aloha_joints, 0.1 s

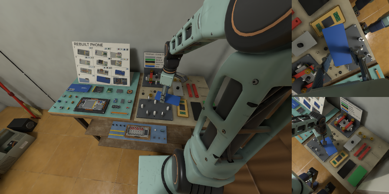R joints 8 9 12 118 -2 53 -63, 422 21 89, 1 0 -100, -93 38 -1, 71. Torso joints 290. Base. Head 0 49. Camera -2 135 559, 66 0 -75, 0 -100 0
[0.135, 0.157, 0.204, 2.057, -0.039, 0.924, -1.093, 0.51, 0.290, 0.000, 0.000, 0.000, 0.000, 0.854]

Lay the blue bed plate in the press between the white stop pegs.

[0.064, 0.128, 0.279, 2.113, -0.032, 0.901, -1.151, 0.44, 0.290, 0.000, 0.000, 0.000, 0.000, 0.854]
